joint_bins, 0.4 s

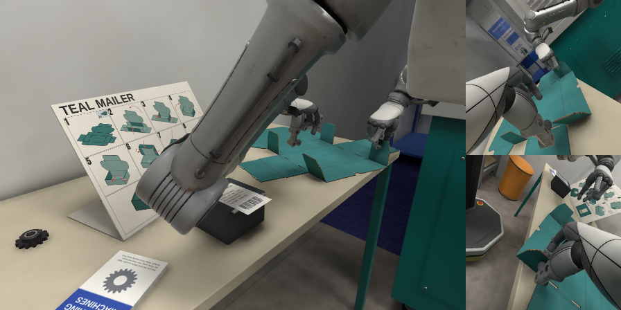R joints 3 39 -6 119 76 -91 -64, 448 -301 48, 8 1 -100, -7 100 1, 0, tips 19 43 121, 20 58 122, 7 49 68, -11 47 60. L joints 19 32 -44 129 49 -58 -16, 461 -11 122, 14 -31 -94, -15 93 -33, 28, tips 15 -20 122, 16 -81 124, 7 -47 80, -11 -43 71. Torso joints 799. Base. Camera -145 513 372, 84 -41 -36, -44 -90 -1

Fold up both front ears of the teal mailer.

128 128 128 128 128 128 128 0 127 112 134 126 143 135 128 128 128 128 128 128 128 128 128 128 128 128 128 68 128 128 128 128 128 128 128 128 128 128 128 128 128 128 128 128
